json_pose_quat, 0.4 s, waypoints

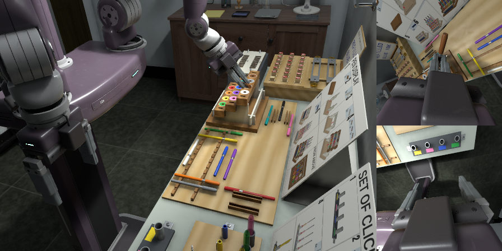R 251 -342 1094, 0 0 -100, 0 -100 0, 94. L 435 217 1024, 56 16 -81, -64 -54 -55, 8. Base. Camera 612 -634 1459, -33 76 -56, 93 35 -8
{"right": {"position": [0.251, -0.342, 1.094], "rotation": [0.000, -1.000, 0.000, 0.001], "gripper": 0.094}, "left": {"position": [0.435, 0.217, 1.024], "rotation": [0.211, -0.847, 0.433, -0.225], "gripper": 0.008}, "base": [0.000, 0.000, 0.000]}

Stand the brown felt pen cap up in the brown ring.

{"right": {"position": [0.251, -0.343, 1.094], "rotation": [0.000, -1.000, 0.000, 0.000]}, "left": {"position": [0.422, 0.310, 1.039], "rotation": [0.253, -0.914, 0.103, -0.299], "gripper": 0.000}}
